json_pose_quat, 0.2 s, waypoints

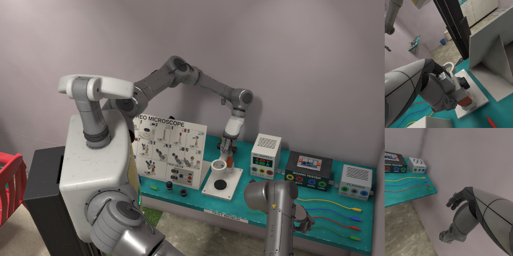R 584 -121 309, 0 0 -100, 100 0 0, 69, tips 12 8 134, 26 94 136, 7 94 135, -11 44 71. L 514 465 169, -6 1 -100, 52 85 -3, 46, tips 13 -19 133, 26 -82 136, 9 -81 136, -11 -46 61. Base. Camera 234 -858 1362, 7 78 -62, 99 -14 -7
{"right": {"position": [0.584, -0.121, 0.309], "rotation": [0.002, 0.706, 0.709, 0.001], "gripper": 0.069, "thumb": [0.012, 0.008, 0.134], "index": [0.026, 0.094, 0.136], "middle": [0.007, 0.094, 0.135], "ring": [-0.011, 0.044, 0.071]}, "left": {"position": [0.514, 0.465, 0.169], "rotation": [0.031, -0.271, -0.962, 0.005], "gripper": 0.046, "thumb": [0.013, -0.019, 0.133], "index": [0.026, -0.082, 0.136], "middle": [0.009, -0.081, 0.136], "ring": [-0.011, -0.046, 0.061]}, "base": [0.000, 0.000, 0.000]}

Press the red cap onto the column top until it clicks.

{"right": {"thumb": [0.012, 0.009, 0.134], "index": [0.026, 0.093, 0.136]}, "left": {"position": [0.514, 0.466, 0.184], "gripper": 0.061, "thumb": [0.012, -0.011, 0.134], "index": [0.025, -0.091, 0.136], "middle": [0.007, -0.091, 0.136], "ring": [-0.011, -0.043, 0.068]}}
